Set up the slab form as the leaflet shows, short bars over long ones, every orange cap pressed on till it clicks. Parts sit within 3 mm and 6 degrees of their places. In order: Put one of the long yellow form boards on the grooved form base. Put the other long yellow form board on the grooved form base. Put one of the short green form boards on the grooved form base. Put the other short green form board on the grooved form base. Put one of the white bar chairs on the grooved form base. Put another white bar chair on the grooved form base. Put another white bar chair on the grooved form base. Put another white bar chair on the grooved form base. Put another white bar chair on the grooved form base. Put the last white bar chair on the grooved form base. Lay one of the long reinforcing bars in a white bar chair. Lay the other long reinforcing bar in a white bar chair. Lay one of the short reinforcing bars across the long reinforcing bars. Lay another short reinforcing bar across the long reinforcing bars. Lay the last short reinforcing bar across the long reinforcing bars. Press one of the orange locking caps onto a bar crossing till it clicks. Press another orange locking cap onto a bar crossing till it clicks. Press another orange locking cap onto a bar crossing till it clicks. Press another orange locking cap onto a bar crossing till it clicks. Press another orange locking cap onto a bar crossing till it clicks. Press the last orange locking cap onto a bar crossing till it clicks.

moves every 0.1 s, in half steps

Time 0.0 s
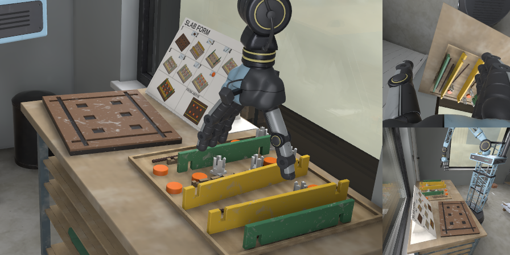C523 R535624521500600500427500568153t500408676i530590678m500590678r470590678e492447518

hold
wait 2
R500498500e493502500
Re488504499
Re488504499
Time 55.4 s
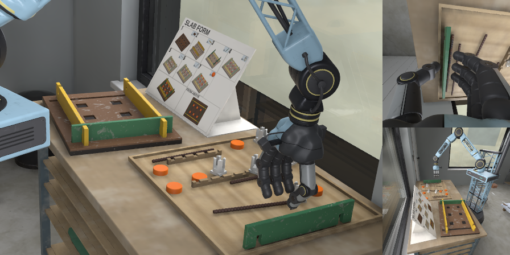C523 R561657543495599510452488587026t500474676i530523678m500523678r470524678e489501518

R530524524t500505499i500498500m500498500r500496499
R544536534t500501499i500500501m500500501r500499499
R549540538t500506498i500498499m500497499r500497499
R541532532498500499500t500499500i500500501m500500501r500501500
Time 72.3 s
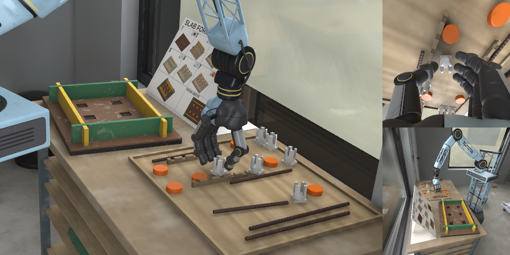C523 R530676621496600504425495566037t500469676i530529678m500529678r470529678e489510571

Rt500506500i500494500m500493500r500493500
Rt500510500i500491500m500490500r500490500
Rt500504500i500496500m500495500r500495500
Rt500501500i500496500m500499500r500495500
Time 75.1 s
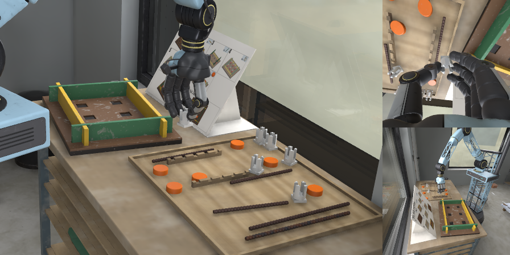C523 R505655653497600504436494577021t500479676i530515676m500523679r470513677e467497586

R432502582502512501500r500498499
R433502583500512500500t500509497i500499500m500487496
R435500584500512500500m500488496
R433500583502512501500m500487495
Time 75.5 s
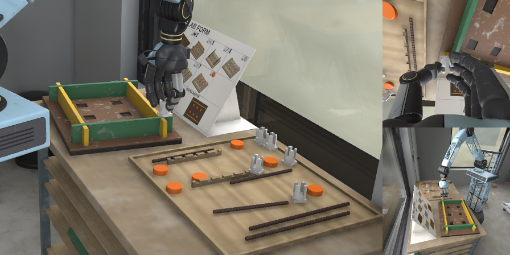C523 R490656671497600505444494583021t500479675i530514676m500524679r470512676e459499598

R433500583502512501500t500508497m500488496r500501500
R433502583501512498500i500501500
R432502584501512498500t500507497
R432500584502514501500m500486495e450520553
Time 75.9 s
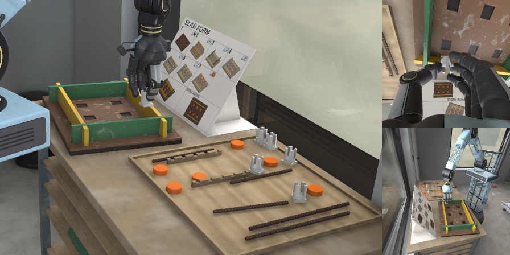C523 R475656689498600505452494588022t500479675i530515676m500524679r470512676e450503610

R437504581502514501500e453524552
R438512576500512500500t500510497i500498500m500485495r500498500
R449526564501510498500t500513495i500497499m500484494r500497499
R467544543
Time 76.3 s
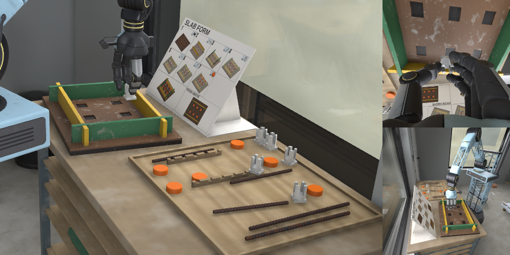C523 R462659705498600505461494592021t500479675i530514676m500524679r470511676e440509621

R484550523502502501500t500512496m500485495
R495544507t500510496m500485495
R500530500t500507498i500502501m500486496r500502501
R500512500t500502500i500504502m500489497r500504502
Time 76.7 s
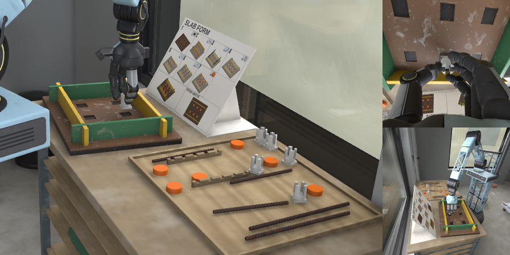C523 R460668708497600506462494592021t500480675i530513676m500524679r470510675e441516626

R500504500t500501500i500505502r500505502
hold
Rm500491497
hold
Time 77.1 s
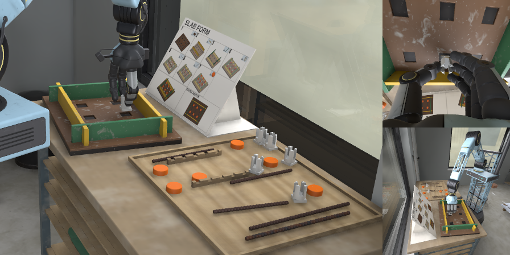C523 R460669708497600506461494592022t500477676i530517677m500523679r470515677e441516626

hold
R502498494t500505498m500491497
R503500490502502501500
R501506491
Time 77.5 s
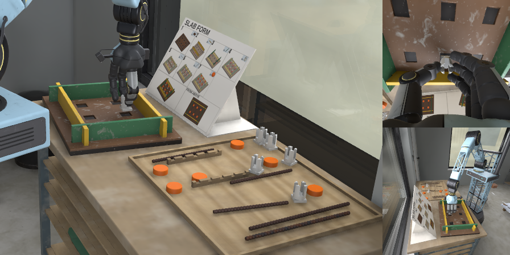C523 R460669707497600507462493592022t500477676i530517677m500522679r470515677e441515625

R501514496
R500518500t500506498i500500499
R502516501
R500512500i500499500m500490497
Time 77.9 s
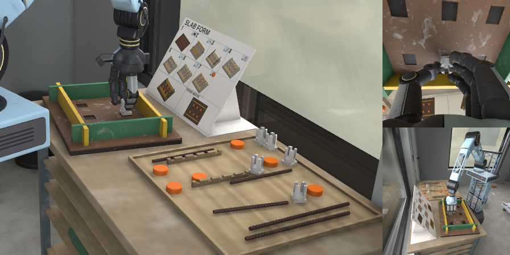C523 R460672707497600507462493592022t500477676i530517677m500522679r470515677e442517626

R500510500t500507498r500499500
R500510500i500499500
R501508498
hold
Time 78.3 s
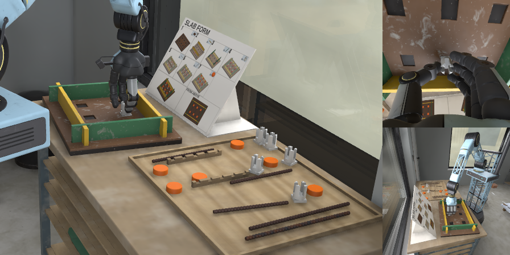C523 R460674707497600507462493592022t500478676i530516677m500523679r470514677e442519627

hold
R500492500t500505498i500501500
R500482500t500506498
R500480500500500497500t500505499r500501500
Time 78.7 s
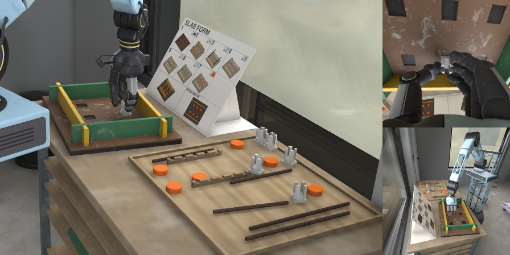C523 R460673707497600507462493592022t500478676i530517677m500523679r470514677e442518626

R499482502
R498490503500500497500
Rt500506498
hold
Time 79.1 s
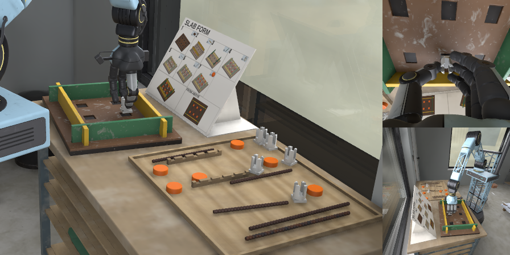C523 R460670707499600506462494592022t500477676i530517677m500522679r470515677e440516626

hold
hold
R498502499498500499500
R498506499
R499510502
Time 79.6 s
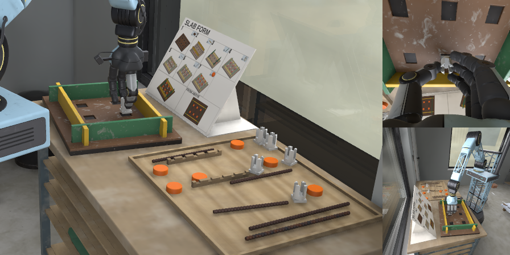C523 R460671707499600506462495592022t500477676i530517677m500523679r470515677e439516627

R502512501
R501514498
R500512500501502498500
R500508500
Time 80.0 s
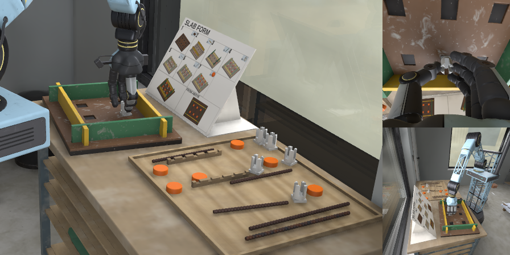C523 R460674707500600506463495593022t500477676i530517677m500523679r470515677e439518628

R500506500
hold
hold
R500502497t500505499i500499500m500492498r500499500
R500500497t500502499i500499500m500497499r500499500
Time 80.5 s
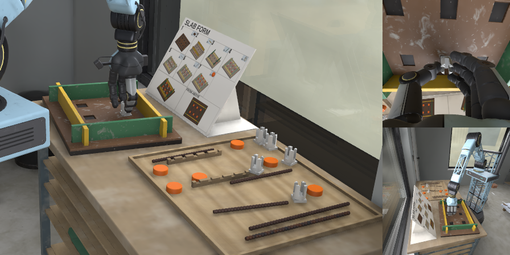C523 R460674707500600506463494593022t500478676i530517677m500523679r470515677e439518628

R501498498t500499500i500501500m500501500r500501500
R500498500
R500496500t500499500i500502500r500502500
R500492500t500499500i500502500m500501500r500502500
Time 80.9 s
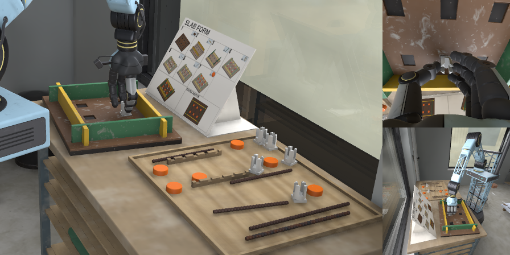C523 R460674707500600506463495593025t500476676i530518677m500524679r470516677e439518628

R501474498t500497500i500504500m500503500r500504500
R502454497t500493499i500508500m500506499r500510500
R513436489500496500500t500493500i500509501m500506499r500511501
R526434477499494502500t500495500i500507501m500503499r500509501
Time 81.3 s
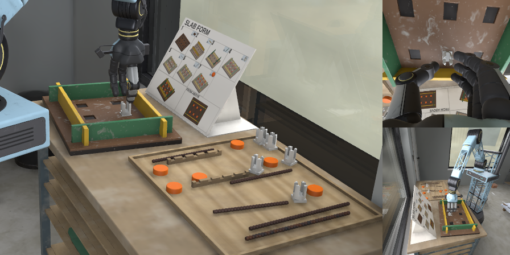C523 R462663706500600506461494592037t500470676i530526677m500530678r470525678e439512624

R551458456499490502500i500504501m500500499
R573488436500486500500m500499500
R586504428499484502500
R584502430499484502500i500501500
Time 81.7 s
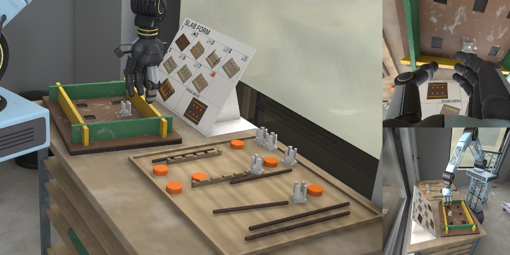C523 R478660692499600506452494588038t500469676i530528678m500530678r470528678e448507614

R583502429499486502500
R581504428500486500500
R584504427500484500500
R584502427497484500500
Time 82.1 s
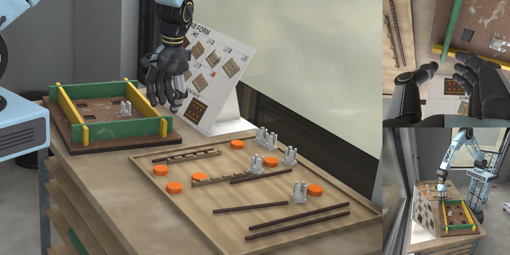C523 R495661677498600505442494581037t500469676i530529678m500529678r470528678e461506604

R583502429497484500500
R584502430500484500500
R584504427500486500500
R584502427499486502500
